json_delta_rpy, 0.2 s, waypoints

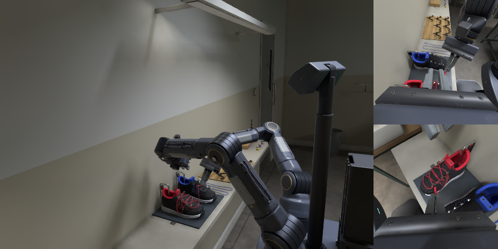R 484 -81 144, 24 53 -81, 88 -48 -5, 2. L 542 -17 245, 0 -74 -67, -100 0 0, 14. Base. Camera -27 975 719, 47 -85 -23, -88 -48 -4

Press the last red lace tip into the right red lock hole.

{"right": {"position": {"x": 10.1, "y": 1.8, "z": 16.3}, "rotation": {"roll": 7.1, "pitch": -2.7, "yaw": 5.8}, "grip": 0.00}, "left": {"position": {"x": -0.6, "y": -4.7, "z": -2.7}, "rotation": {"roll": 0.0, "pitch": 0.0, "yaw": 0.2}}, "base": {"forward": 0.1, "left": 0.2, "turn_left": 0.0}}
